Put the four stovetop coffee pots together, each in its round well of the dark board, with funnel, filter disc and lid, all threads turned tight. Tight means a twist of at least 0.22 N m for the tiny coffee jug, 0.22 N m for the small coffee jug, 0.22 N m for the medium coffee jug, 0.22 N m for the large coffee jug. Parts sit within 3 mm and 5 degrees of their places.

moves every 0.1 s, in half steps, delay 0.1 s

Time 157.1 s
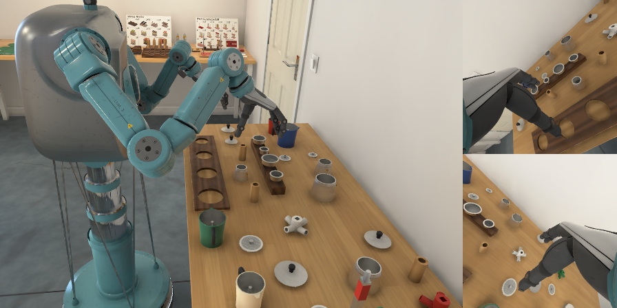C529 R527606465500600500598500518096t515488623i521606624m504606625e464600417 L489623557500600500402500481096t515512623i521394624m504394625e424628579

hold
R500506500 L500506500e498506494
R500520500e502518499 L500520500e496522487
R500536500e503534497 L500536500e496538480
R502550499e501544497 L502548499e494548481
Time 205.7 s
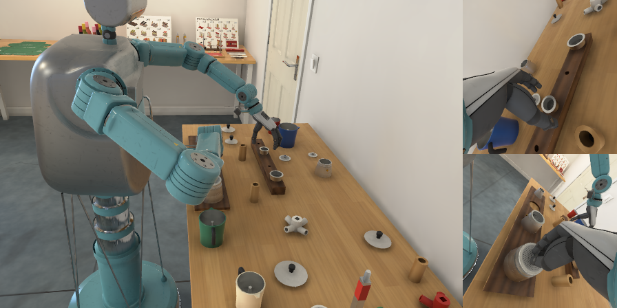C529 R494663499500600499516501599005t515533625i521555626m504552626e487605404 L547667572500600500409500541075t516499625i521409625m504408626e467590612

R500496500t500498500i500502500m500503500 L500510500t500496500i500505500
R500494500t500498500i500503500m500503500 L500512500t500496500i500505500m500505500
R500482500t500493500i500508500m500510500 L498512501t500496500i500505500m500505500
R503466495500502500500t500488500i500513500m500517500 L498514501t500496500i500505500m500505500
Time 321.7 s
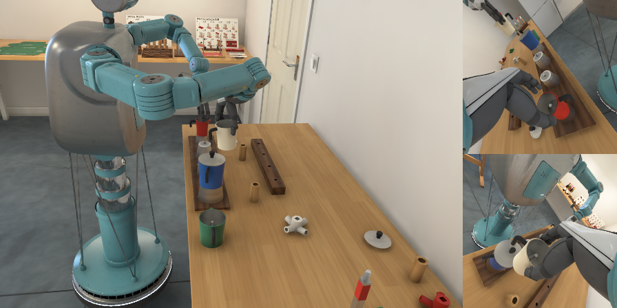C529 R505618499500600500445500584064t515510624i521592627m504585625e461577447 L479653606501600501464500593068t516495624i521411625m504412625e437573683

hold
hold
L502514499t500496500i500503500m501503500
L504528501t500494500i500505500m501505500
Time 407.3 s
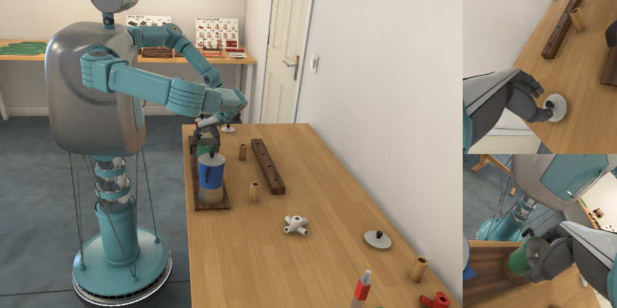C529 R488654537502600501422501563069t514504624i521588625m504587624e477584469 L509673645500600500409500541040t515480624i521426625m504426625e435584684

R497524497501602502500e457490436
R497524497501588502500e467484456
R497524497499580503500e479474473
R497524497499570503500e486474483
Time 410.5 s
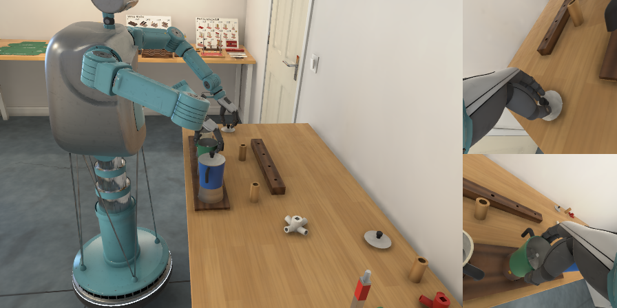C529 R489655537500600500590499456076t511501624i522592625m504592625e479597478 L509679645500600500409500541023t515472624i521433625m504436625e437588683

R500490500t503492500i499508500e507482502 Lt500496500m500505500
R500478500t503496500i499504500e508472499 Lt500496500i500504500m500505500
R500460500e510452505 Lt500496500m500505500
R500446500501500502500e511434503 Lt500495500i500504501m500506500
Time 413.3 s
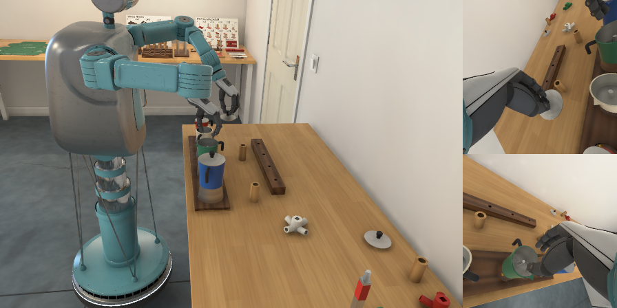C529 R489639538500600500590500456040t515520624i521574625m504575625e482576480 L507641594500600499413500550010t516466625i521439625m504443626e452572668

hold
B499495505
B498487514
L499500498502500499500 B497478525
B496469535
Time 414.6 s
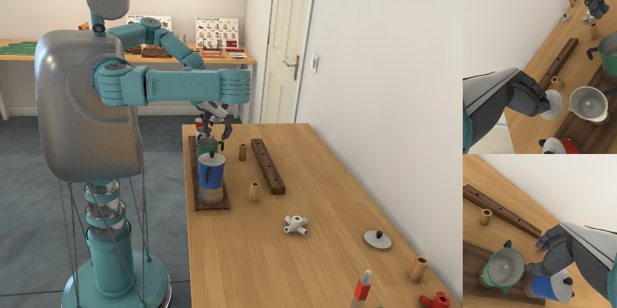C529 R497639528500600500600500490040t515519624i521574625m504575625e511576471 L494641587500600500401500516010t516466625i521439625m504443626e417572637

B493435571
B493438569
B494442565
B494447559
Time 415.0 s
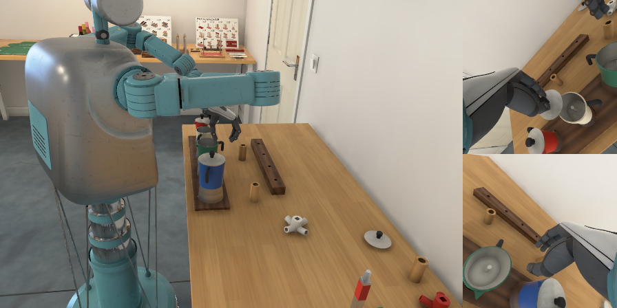C529 R504639524500600500599500512040t515519624i521574625m504575625e530576472 L488641581500600500400500494010t516466625i521439625m504443626e402572613

B494452552
B495459544
B496468536
B497476527
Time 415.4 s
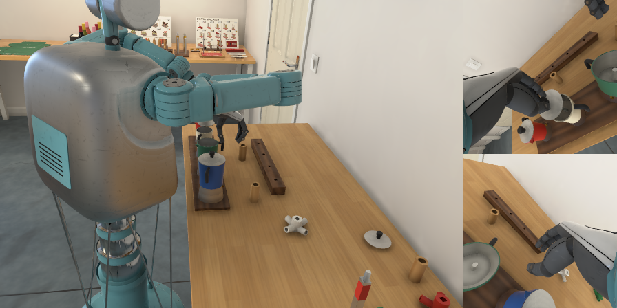C529 R510639522500600500595500530040t515519624i521574625m504575625e546576475 L484641575500600500403500476010t516466625i521439625m504443626e393572589

B498485517
B499494507
hold
hold
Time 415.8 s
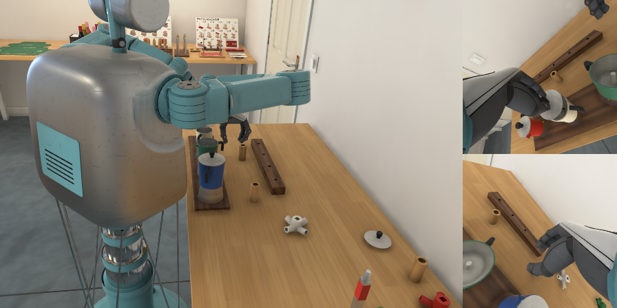C529 R512639522500600500594500534040t515519624i521574625m504575625e548576477 L483641574500600500404500472010t516466625i521439625m504443626e392572586

R514504491e508486485
R533508479e516476465
R558514465500498500500e529484432
R577520452e536498402
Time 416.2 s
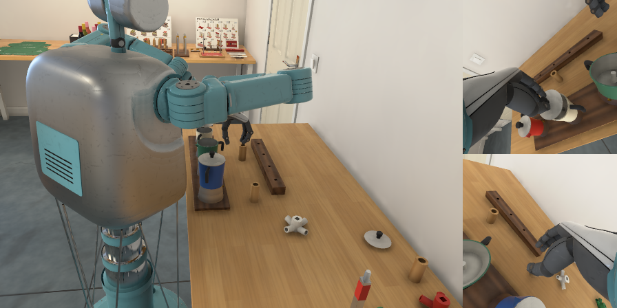C529 R515640520500600500594500534040t515519624i521574625m504575625e550573473 L483641574500600500404500472010t516466625i521439625m504443626e392572586

R587522445500498500500e534510382
R589522444e528520369
R589522444500498500500e513520370
R589522442e500514376
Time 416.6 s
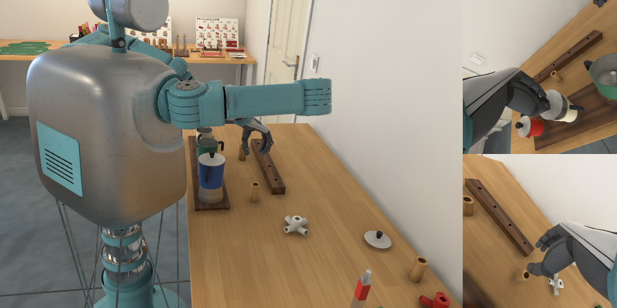C529 R533644509500600500593501536040t515519624i521574625m504575625e557575449 L483641574500600500404500472010t516466625i521439625m504443626e392572586

R591522444499498498500e492510381
R591522444e482514390
R589522444502498499500e474514399
R589522444502498499500
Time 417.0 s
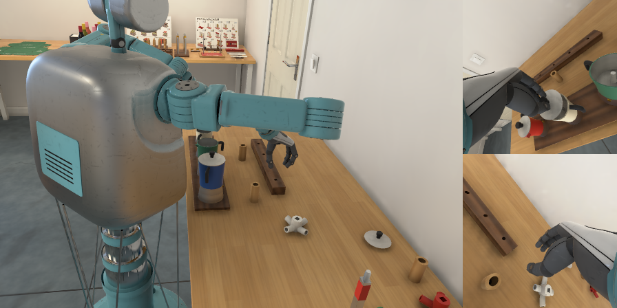C529 R555650495500600499593500537040t515519624i521574625m504575625e554578417 L483641574500600500404500472010t516466625i521439625m504443626e392572586

R589522444500498500500
R589524444500498500500 Lm500504499
R590524446499498498500
R591522444499498498500
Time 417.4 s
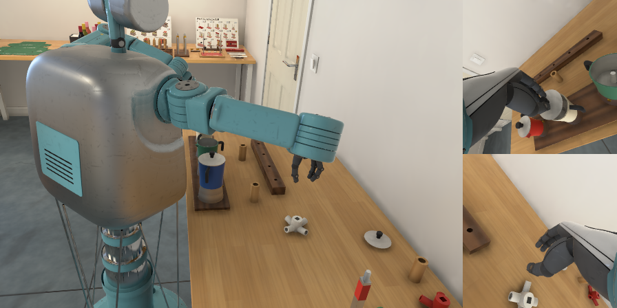C529 R575655483499600500592501539040t515519624i521574625m504575625e548581404 L483641574500600500404500472010t516466625i521439625m504443626e392572586

R589524444500498500500
R589524444502498499500
R589524444
R589526444499498498500
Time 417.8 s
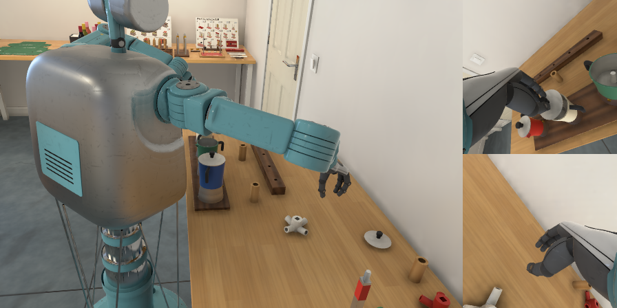C529 R594660471500600500591500541040t515519624i521574625m504575625e546582400 L483641574500600500404500472010t516466625i521439625m504443626e392572586

R588528447
R588528447500498500500
R586532446500498500500
R580532449499498498500
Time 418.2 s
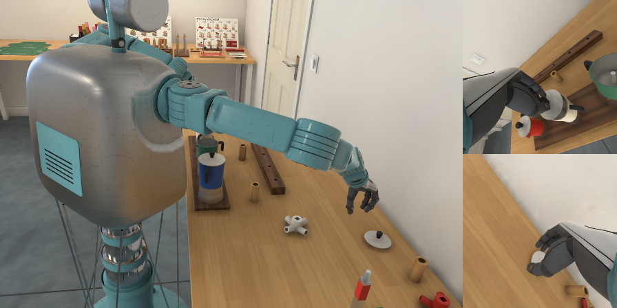C529 R611666461499600500591501542040t515519624i521574625m504575625e548582403 L483641574500600500404500472010t516466625i521439625m504443626e392572586

R562528464
R539524477
R517514488
hold
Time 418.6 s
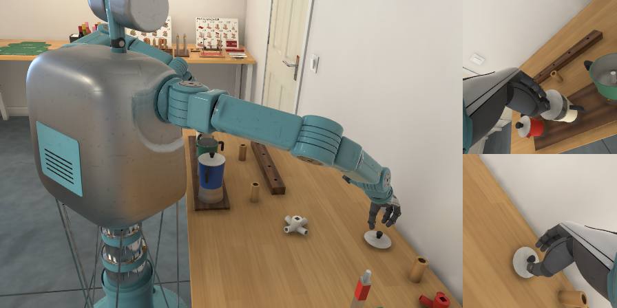C529 R625672453500600500590500543040t515519624i521574625m504575625e551584411 L483641574500600500404500472010t516466625i521439625m504443626e392572586

R502500499
hold
hold
hold
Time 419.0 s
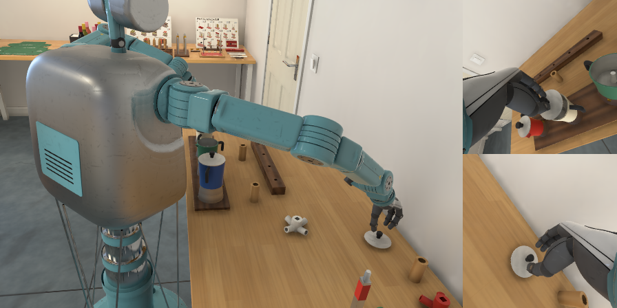C529 R625673452500600500590500543040t515519624i521574625m504575625e552585412 L483641574500600500404500472010t516466625i521439625m504443626e392572586

hold
R501500502
hold
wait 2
R502516499t500505500i500495500m500495500
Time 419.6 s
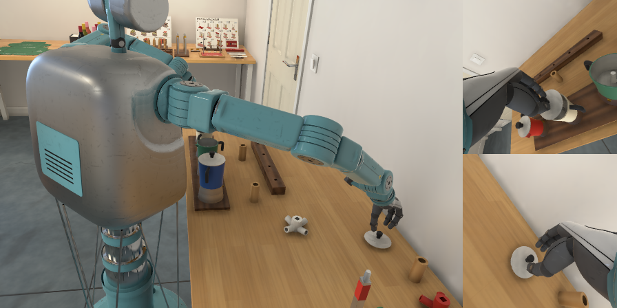C529 R625673453500600500590500543040t515519624i521574625m504575625e552585412 L483641574500600500404500472010t516466625i521439625m504443626e392572586

R501532497502500499500
R501534497i500495500m500495500
R500524500t500504500i500495500m500495500
R500514500i500495500m500495500
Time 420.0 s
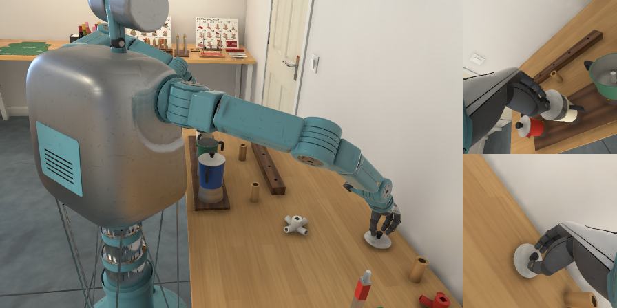C529 R626678452500600501590500543030t515524624i521569625m504569625e553587415 L483641574500600500404500472010t516466625i521439625m504443626e392572586

Rt500504500i500495500m500495500
Rt500504500i500495500m500495500
Rt500504500i500495500m500495500
Rt500504500i500495500m500495500
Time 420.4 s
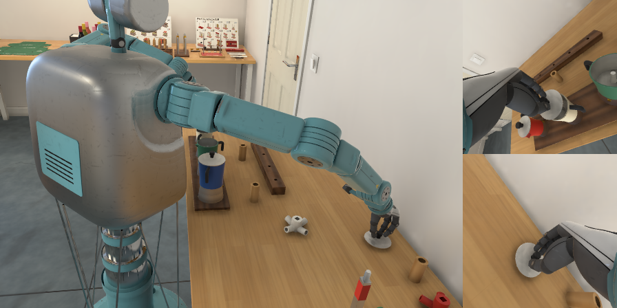C529 R626679453500600501590500543020t515528624i521562625m504563625e553588416 L483641574500600500404500472010t516466625i521439625m504443626e392572586

Rt500504500i500495500m500495500
Rt500504500i500495500m500495500
Rt500499500i500499500m500495500
Rt500503499i500498499m500499499
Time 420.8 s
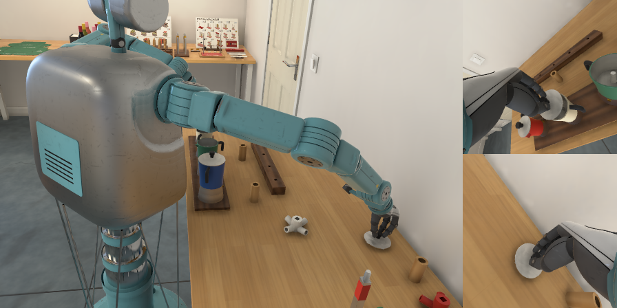C529 R626679453500600501590499543012t515531625i521558626m504558626e553588416 L483641574500600500404500472010t516466625i521439625m504443626e392572586

Rt500508498i500496498m500499499
Rt500510498i500495499
Ri500495499m500498499
Ri499494498m500497499
L499500498494500500500
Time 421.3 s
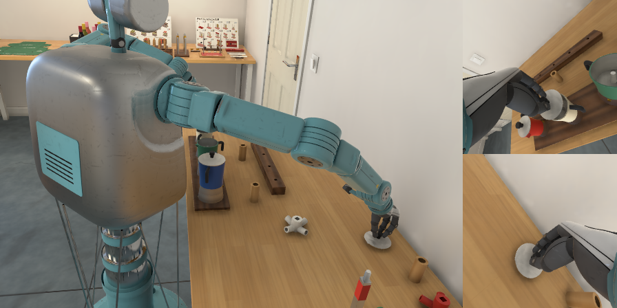C529 R626679452500600500590500543011t515532624i522557626m504558626e553588416 L483641574500600500404500472010t516466625i521439625m504443626e392572586

L501500497487500500500
Rt501509497 L499504498489500499500
L500508500
L500510500
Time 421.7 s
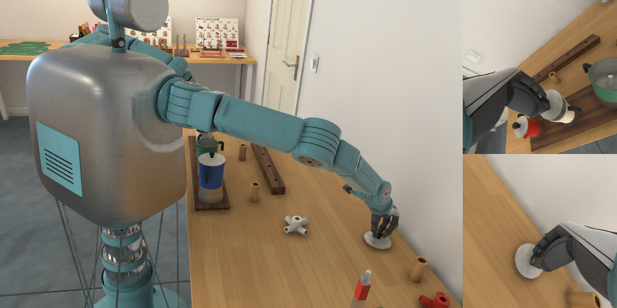C529 R626679452500600500590500543010t515532624i521557625m504558626e553588416 L483642573500600494404499472010t516466625i521439625m504443626e391573586

Rm501496498 L500512500
Ri500494498 L500512500
L500510500
Rt501510497 L500510500
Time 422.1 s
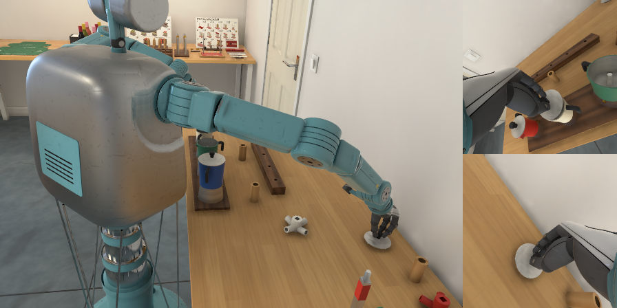C529 R626679452500600500590500543010t515532624i521557625m504558625e553588416 L483644573500600494404499472010t516466625i521439625m504443626e392574586

L500510500
L500510500
L500510500
L500510500
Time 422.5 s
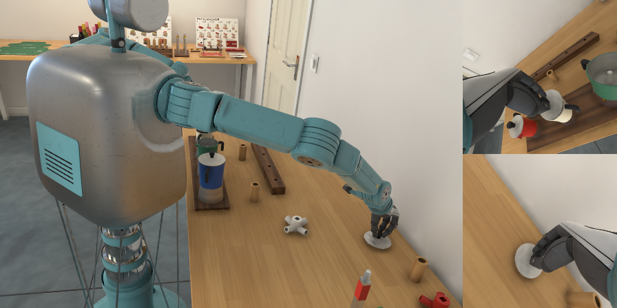C529 R626679452500600500590500543010t515532624i522557625m505558625e553588416 L483646573500600494404499472010t516466625i521439625m504443626e392575586

Rt501511497i499493497m500496498 L500508500
L500506500
hold
hold
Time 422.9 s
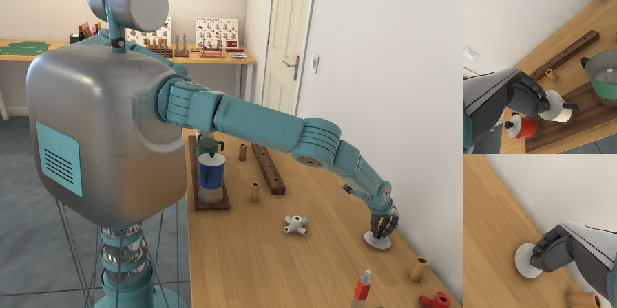C529 R626679452500600501590500543010t515532624i521557625m504558625e553588416 L483648573501600494404499472010t516466625i521439625m504444626e392577586

R498482501 Lt500494498i500504499
R493462504500498500500 L500504500t500498500i500501500m500501500
R472446517500492500500 Lt500501500i500499500m500499500
R450436533500484500500 L500502500t500501500i500498500m500498500
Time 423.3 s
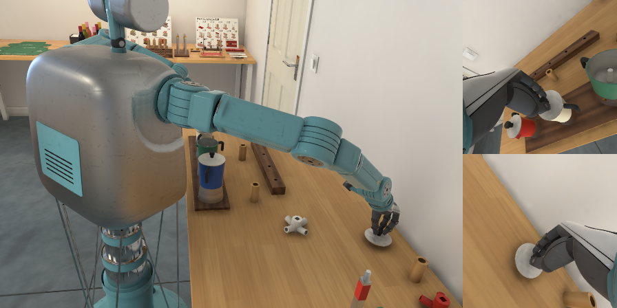C529 R624674453500600500590499544010t515532624i521557625m504558625e551584410 L483648573501600494404499472011t516467625i521439626m504444626e392577586

R430440543500478500500 L500500500t500502500i500498500m500497500
R420450551500476500500 L500494500t500502500i500497500m500497500
R414460554501476502500 L500484500t500505500i500495500m500493500
R413466555499474503500 L501474502502500499500t499507500i500492500m500489500
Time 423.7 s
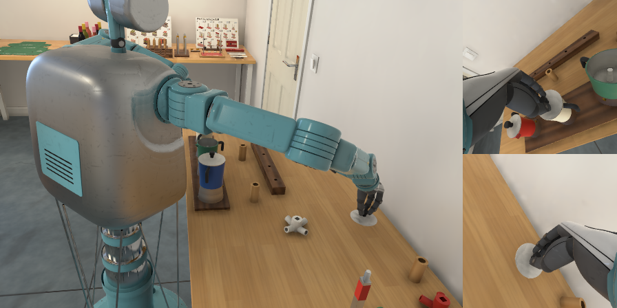C529 R611663461501600500583499556010t515532624i521557625m504558625e547582401 L483648573500600494404499472015t516469625i521436626m504441626e392576586

R411472556499472503500 L506460513504504501500i500495500m500491499
R411474556501472502500 L515454527504508501500i500499500e505464496
R411476556501474502500 L527478546506512500500i500501500
R411478556500474500500 L533508557506514500500
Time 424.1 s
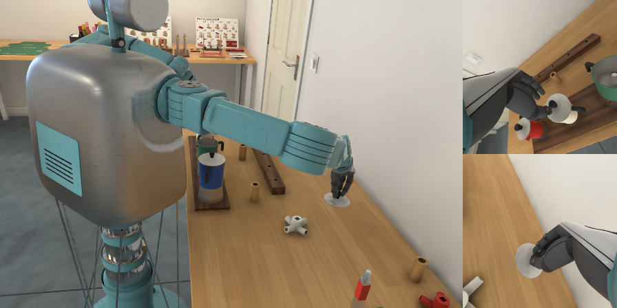C529 R590655475500600500569500573010t515532624i521557625m504558625e543580396 L486639577500600497403499476030t515476625i521430625m504430625e393571585

R409480558500474500500 L526520548504512501500t500500499
R409480558501474502500 L517514532504508499500
R409480556501472502500 L507506515502504499500
R409482556501472502500
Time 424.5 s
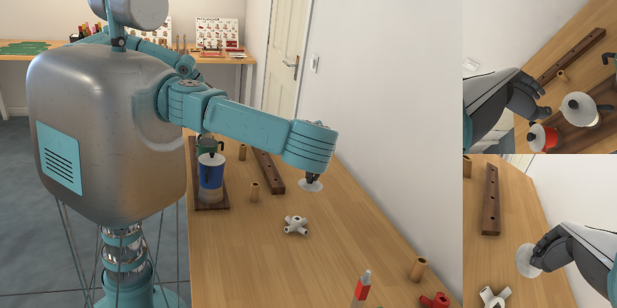C529 R570651487500600500553500585010t515532624i521557625m504558625e545580399 L490642587500600500401500483030t516475624i521431625m504430625e397574585

R411482558500474500500
R411482558500474500500
R409482558501472502500
R409484556501472502500
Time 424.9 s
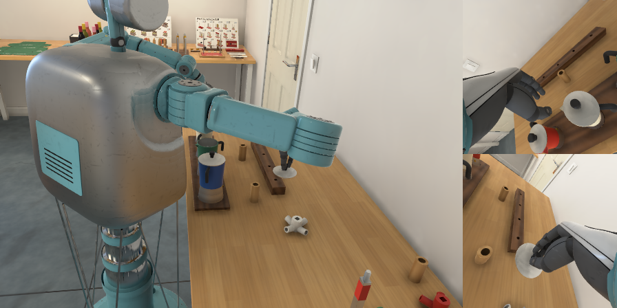C529 R550647499501600500535500594010t515532624i521557625m504558625e550580407 L490642587500600499401500484030t516476624i521431625m504430625e397574585

R409484556500474500500
R409484558500474500500e529492579
R411484558501474502500
R411484558501474502500
